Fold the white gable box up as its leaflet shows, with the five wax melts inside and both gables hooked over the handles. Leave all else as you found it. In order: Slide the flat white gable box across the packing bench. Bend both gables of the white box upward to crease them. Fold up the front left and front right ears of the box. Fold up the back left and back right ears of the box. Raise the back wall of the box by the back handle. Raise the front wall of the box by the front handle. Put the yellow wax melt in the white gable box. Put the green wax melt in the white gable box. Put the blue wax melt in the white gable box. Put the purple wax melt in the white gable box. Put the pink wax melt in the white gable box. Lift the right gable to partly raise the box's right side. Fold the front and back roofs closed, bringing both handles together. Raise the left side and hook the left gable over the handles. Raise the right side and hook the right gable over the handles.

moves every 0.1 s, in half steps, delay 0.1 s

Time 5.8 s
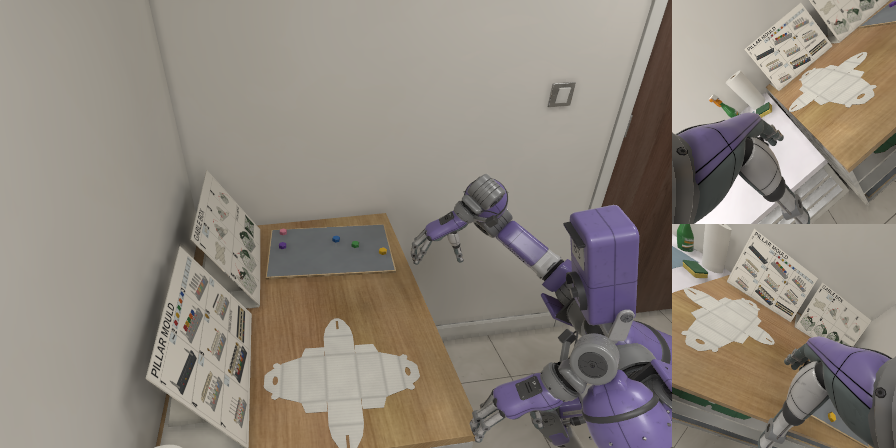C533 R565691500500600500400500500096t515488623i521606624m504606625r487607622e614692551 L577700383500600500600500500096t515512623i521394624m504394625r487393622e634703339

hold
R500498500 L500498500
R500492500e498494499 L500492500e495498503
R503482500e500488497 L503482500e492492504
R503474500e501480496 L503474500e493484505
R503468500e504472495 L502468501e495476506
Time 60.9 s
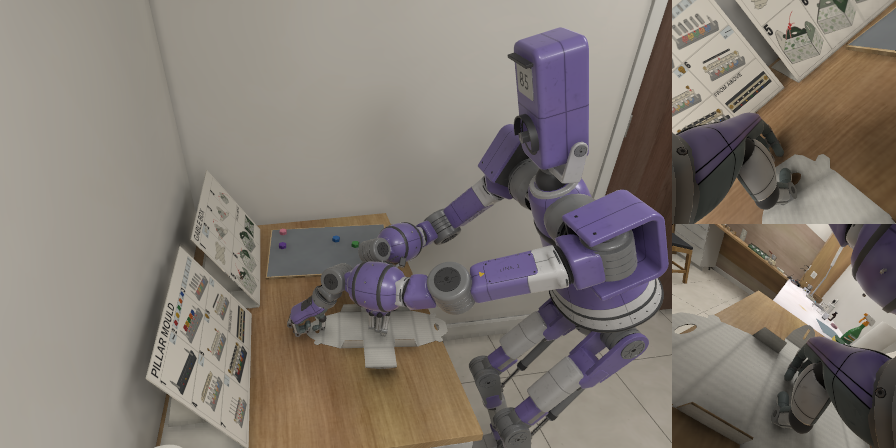C533 R527738481500599486502486401010t517530606i517565608m506544574r490541566e579703558 L476738480509600500600491501011t517471607i518435608m506456574r490460566e561671446

Rt501498502 L515504507e499502479
L515504504e498498477
L508504499e500498484
L506504499e498496493
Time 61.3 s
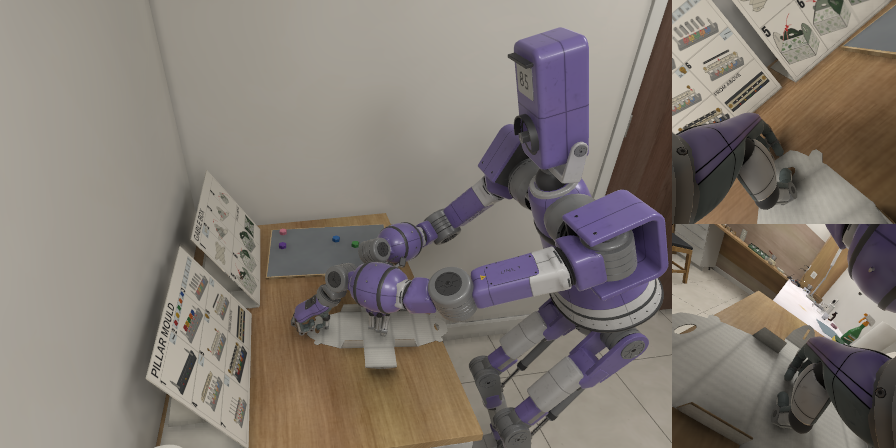C533 R527738481500599486502486401010t518529606i517565608m506544574r490541566e579703558 L479738481508600500600492501011t517471607i518434608m506456574r490460566e561671442

L504500498i499501500e497492495
L503496500i499502500e498492493
Rt500498503 L503488500i500503500e496492489
L506480499i500504499
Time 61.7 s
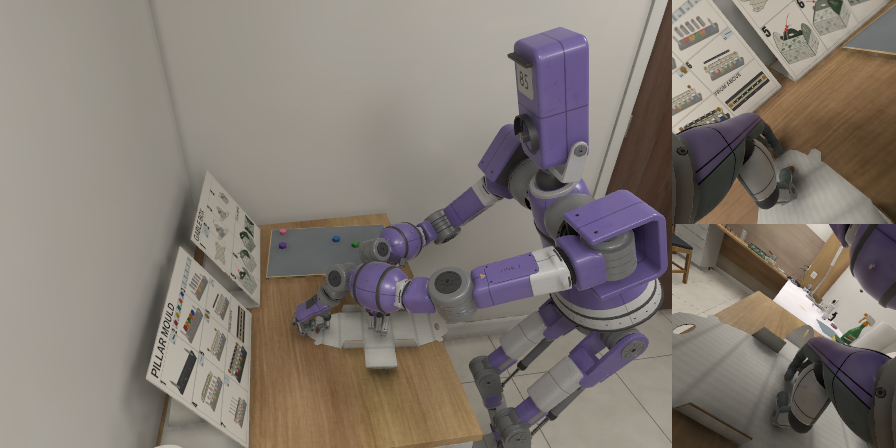C533 R527738481500599486502486401010t518529606i517565608m506544574r490541566e579703558 L479738481509600500600491501012t517471607i517432609m506456574r490460566e560670440

L510476500
L514478501i501506498
Rt499497502 L519478502i501507497
L524480502
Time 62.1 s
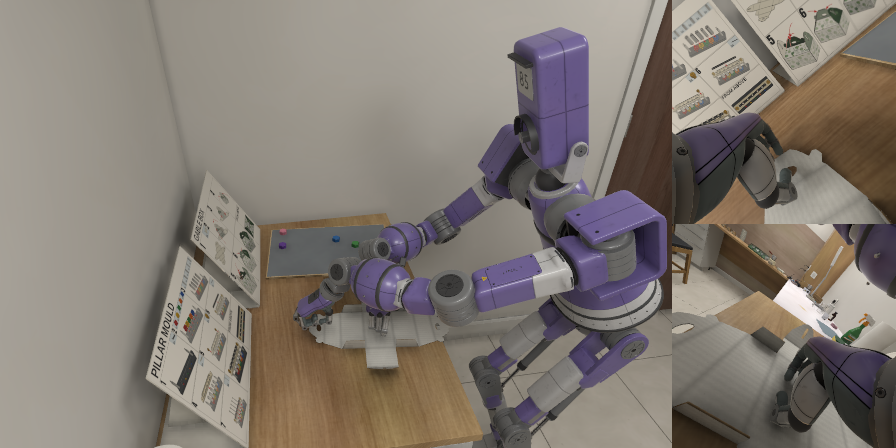C533 R527738481500599486502486401009t519530607i517565608m506544574r490541566e579703558 L481732481509600500600491501013t517471607i517431610m506456574r490460566e560668435

L530486501i501508497
Rt498496502 L534490502i501507497
Rt497496502 L536498503
L533506504t500499500i500503501
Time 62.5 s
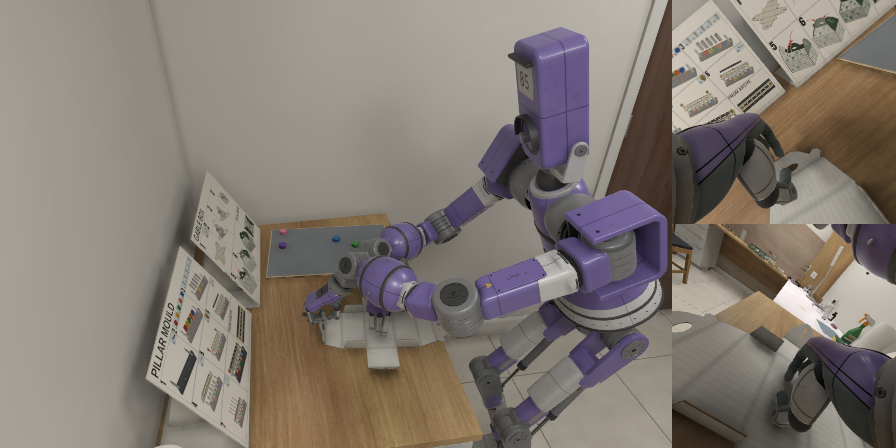C533 R527738481500599486502486401010t519530606i517565608m506544574r490541566e579703558 L487728481508600500600492502009t517471607i518438605m506456574r490460566e560668428

L516510503t500496500i500502503
L499514502i500501504
L489516501t500495500i500501504
L486518501i499500504
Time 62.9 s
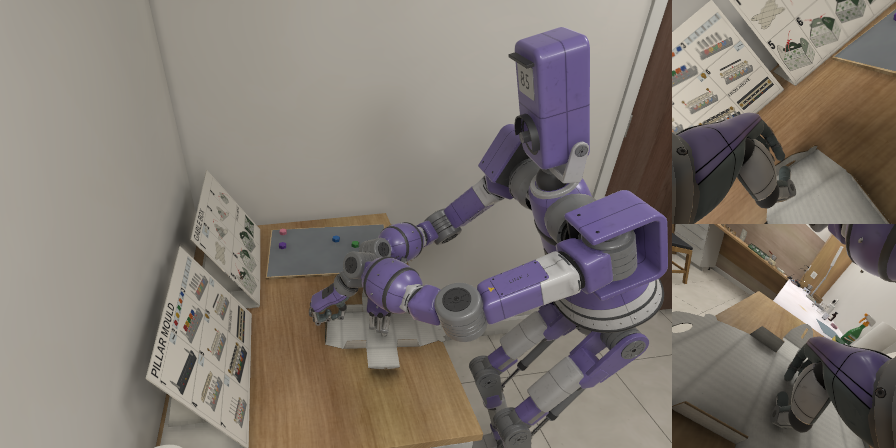C533 R527738481500599486502486401010t518529606i517565608m506544574r490541566e579703558 L490729481508600501600492501002t517468607i520445604m506456574r490460566e561669426

L484512500t500496500i499498502
Rt497496503 L486504501t500496499
L487502500t500496500i500498500
L486504499t500497500
